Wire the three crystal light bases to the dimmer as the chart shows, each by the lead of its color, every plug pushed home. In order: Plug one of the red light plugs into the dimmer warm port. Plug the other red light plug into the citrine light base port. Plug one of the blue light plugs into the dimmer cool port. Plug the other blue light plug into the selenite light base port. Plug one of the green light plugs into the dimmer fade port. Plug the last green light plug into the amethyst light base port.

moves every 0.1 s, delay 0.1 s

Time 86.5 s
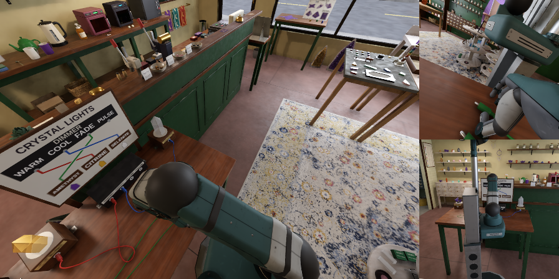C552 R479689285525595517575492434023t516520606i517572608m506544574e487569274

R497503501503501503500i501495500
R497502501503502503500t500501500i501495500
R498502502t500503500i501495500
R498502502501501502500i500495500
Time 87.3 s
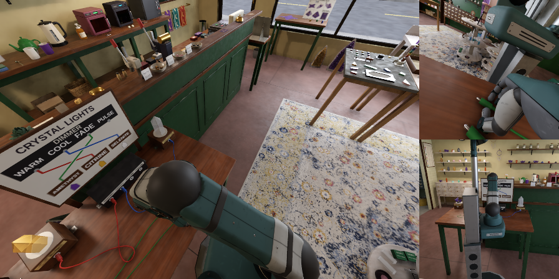C552 R476689286520596521573500432009t517528606i518560608m507544574e487568274

R499502501t500504500i501495500
R500502501500500500500t500504500i500495500
Rt500499500i500499500
R500502500t500502499i500497498m500500499
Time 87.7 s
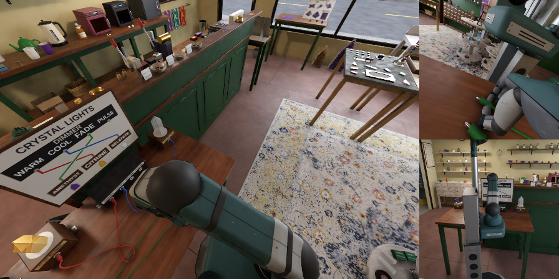C552 R476689287520595522573500432003t518532607i519556608m507544574e487568274

Rt501505497i501495496m500500497
Rt501508497i502493496
Rt500506497m500500497
Rt500504498i501494497m500500497
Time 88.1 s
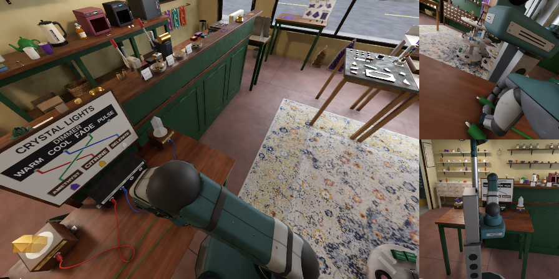C552 R476689287520595522573500432001t518534606i520556608m507544571e487568274

Rt500502499i500496498m500500497
R500500500m500500497
R500492500i501495498m500500497
R500482499501501500500i500495498m500500497
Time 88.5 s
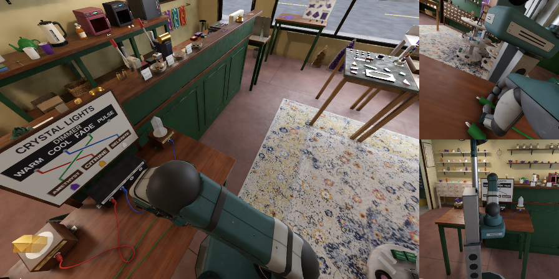C552 R476689287520595522573500432002t518534606i519556608m507544568e488567274

R495474495506505500500t500501499m500500497
R489471490512509500500m500501498
R484474486518515500500t500502499i501494497m500501498
R480480483521519500500t500503498i502493497
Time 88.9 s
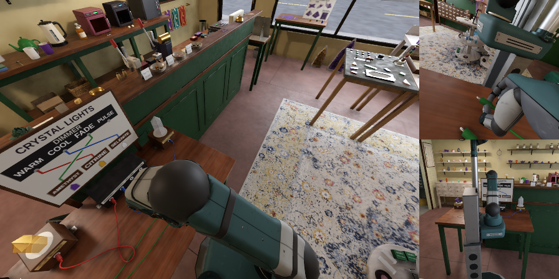C552 R472677284523592532566510425002t518533606i518556608m507545565e492559268

R479486485521522501500t500504497i502493496
R480490488520523502500t500505497i502492496m500500499
R482493493518525503500t500504498
R484495496517526504500t500501499i500495497
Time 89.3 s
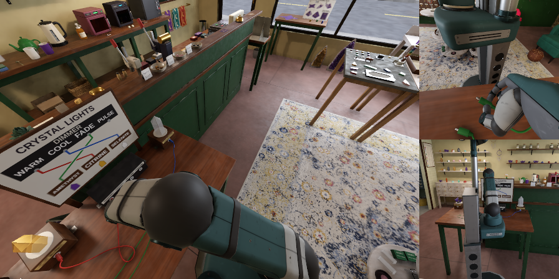C552 R464670278535579550538536415002t518534606i520556608m507545563e492558262

R485496499516526504500
R486497501515527503500t500502499m500500501
R486498503514527503500
R486499504513527504500
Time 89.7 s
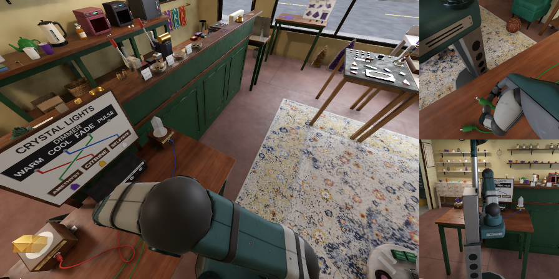C552 R457668277552569550501558419002t518533607i519556608m507545563e491558262

R487499505512528504500
R488499506512529504500t500502498
R489500507511529504500
R489500507510528504500
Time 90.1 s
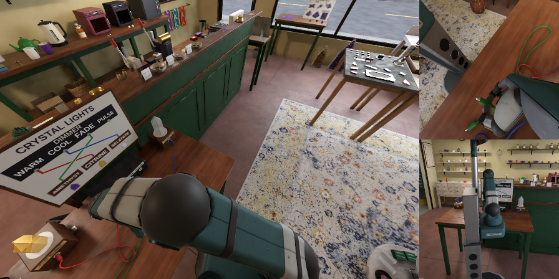C552 R452667279568564536465571438002t518533607i519556608m507545564e491559264

R489501507510529504500
R489501508509529504500
R490501509509529504500t500503498i500494497
R491501509508530504500t500502498i500495497
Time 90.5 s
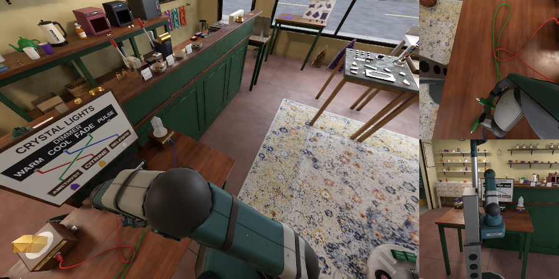C552 R448667281575565513441575470002t518533606i519556608m507545564e492559267

R492501509508530504500t500503498i501494497m500500499
R492501510507529505500t500504498i501493496
R492501510507529505500
R493501510506530504500t501505497i502492495
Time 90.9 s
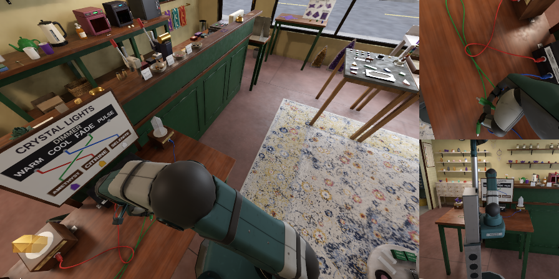C552 R444667285571569487431572509002t518534606i518556608m507545563e494558269

R494502510505530504500t501506497i502491495
R495503511505530505500
R495503511505530505500
R495502511504530505500
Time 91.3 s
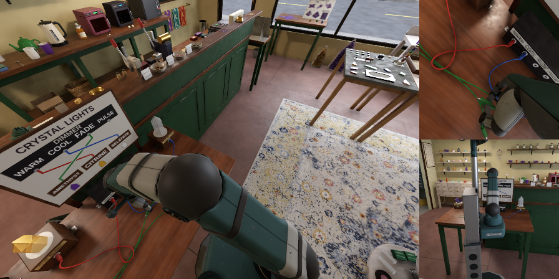C552 R440668289554575463439566545002t518534606i519556608m507545563e497556272

R496503512503530506500
R497504512503530506500
R498504512502530506500
R499505513502530506500
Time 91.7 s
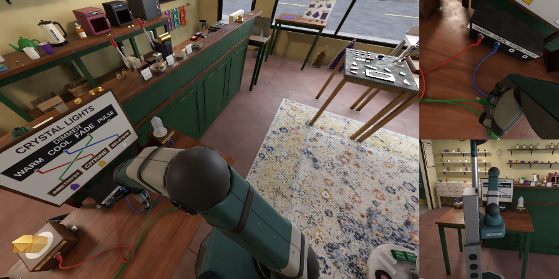C552 R437669293527581448461559571002t518534606i519556608m507545563e500554273

R499506513501530506500
R500506513501530507500
R500506514500530507500
R500507514500530507500
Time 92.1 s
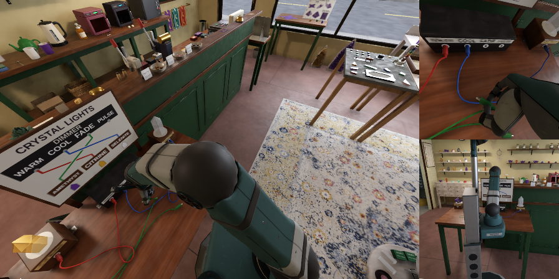C552 R436671299493583444492555583002t518534606i519556608m507545563e502553275

R501508514499530508500
R501507514499529508500
R500506512499525507500
R500506510498521506500t500505497i501492496
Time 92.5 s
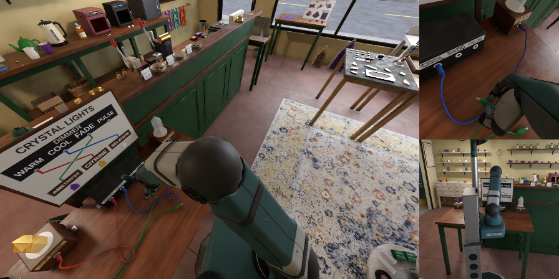C552 R434674305461579453522557579002t518534606i519556608m507545563e503552276

R500506508499517505500i501493496
R501504506499513504500t500502498i500495497
R501502504499507502500t500501499
Rm500500501
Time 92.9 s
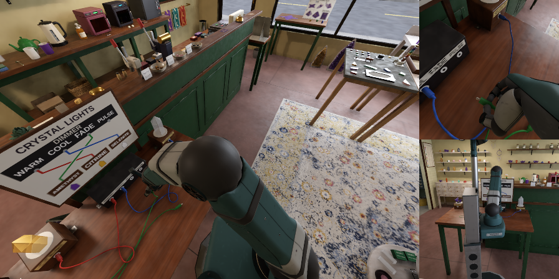C552 R433675308445575463536561571002t518534606i519556608m507545563e503553277

Ri501495497
hold
R499502501
R489505507500501500500
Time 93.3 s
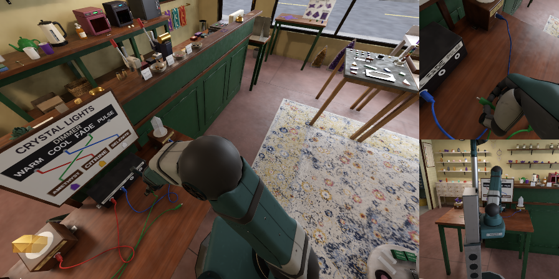C552 R433675309445575463536561570002t518533607i519556608m507545564e503553277

R477508513499502499500
R469510518499503499500t500502498
R466511521499503499500t500503498i501494497
R469509519499503499500t500504497i501493496m500500499
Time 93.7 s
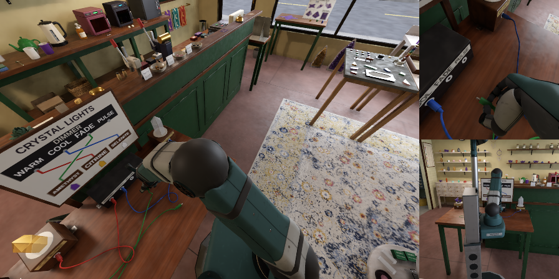C552 R423678315445575463539562568002t518533606i519556608m507545564e496562281

R473507517
R479504513500501500500t500505497i502492495
R485501509t500506497i502491495
R492500505
